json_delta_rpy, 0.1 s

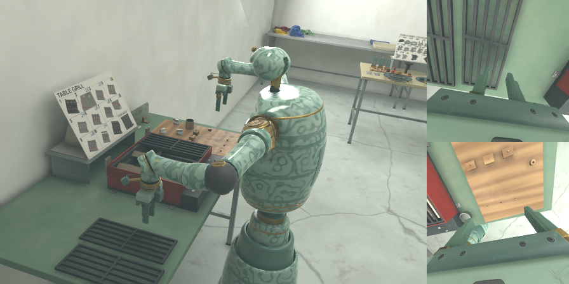R 390 -395 240, 1 0 -100, -1 -100 0, 110. L 378 453 94, 1 -1 -100, 1 -100 1, 37. Base. Camera -115 1488 925, 24 -87 -42, -95 -31 10

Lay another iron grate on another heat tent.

{"left": {"position": {"x": -3.0, "y": 11.0, "z": -8.6}}}
